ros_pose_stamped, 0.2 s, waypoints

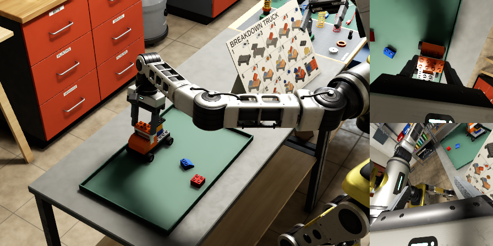R 325 -66 1171, -39 79 -48, 89 20 -40, 110. L 491 496 947, -5 19 -98, 96 26 0, 63. Base. Camera -611 1185 1989, 62 -48 -62, -61 -79 -1
right_pose: {position: {x: 0.3250, y: -0.0660, z: 1.1712}, orientation: {x: -0.613, y: -0.603, z: -0.161, w: 0.485}}
right_gripper: {position: 0.1100}
left_pose: {position: {x: 0.4906, y: 0.4964, z: 0.9472}, orientation: {x: -0.604, y: -0.791, z: -0.058, w: 0.077}}
left_gripper: {position: 0.0630}
base: {forward: 0.0000, left: 0.0000, turn_left: 0.000}

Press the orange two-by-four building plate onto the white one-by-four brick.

right_pose: {position: {x: 0.3248, y: -0.0661, z: 1.1709}, orientation: {x: -0.613, y: -0.603, z: -0.161, w: 0.485}}
left_pose: {position: {x: 0.4967, y: 0.4742, z: 0.9472}, orientation: {x: -0.604, y: -0.791, z: -0.057, w: 0.076}}
left_gripper: {position: 0.0498}
base: {forward: -0.0002, left: 0.0000, turn_left: 0.000}
